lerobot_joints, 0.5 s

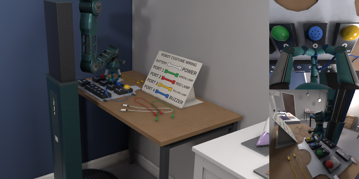R joints -29 -11 117 21 -72 148, 315 175 63, 0 0 -100, -48 -88 0, 7, tips 0 -8 134, 11 6 137, -13 7 138. Torso joints 812. Base. Camera -830 -1921 825, 50 80 -33, 85 -53 0
{"j1.pos": -29.2, "j2.pos": -10.9, "j3.pos": 117.2, "j4.pos": 21.1, "j5.pos": -72.4, "j6.pos": 147.6, "grip.pos": 4, "thumb_x.pos": 0.0, "thumb_y.pos": -7.5, "thumb_z.pos": 133.7, "index_x.pos": 11.1, "index_y.pos": 6.4, "index_z.pos": 137.0, "middle_x.pos": -12.6, "middle_y.pos": 7.3, "middle_z.pos": 137.7, "t1.pos": 811.9, "forward.pos": 0.0, "left.pos": 0.0, "turn_left.pos": 0.0}

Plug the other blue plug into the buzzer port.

{"j1.pos": -30.1, "j2.pos": -10.7, "j3.pos": 116.4, "j4.pos": 19.4, "j5.pos": -70.5, "j6.pos": 150.1, "grip.pos": 0, "thumb_x.pos": 0.0, "thumb_y.pos": -4.9, "thumb_z.pos": 131.8, "index_x.pos": 1.6, "index_y.pos": 1.4, "index_z.pos": 130.3, "middle_x.pos": -2.1, "middle_y.pos": 1.2, "middle_z.pos": 130.1, "t1.pos": 811.9, "forward.pos": 0.0, "left.pos": 0.0, "turn_left.pos": 0.0}
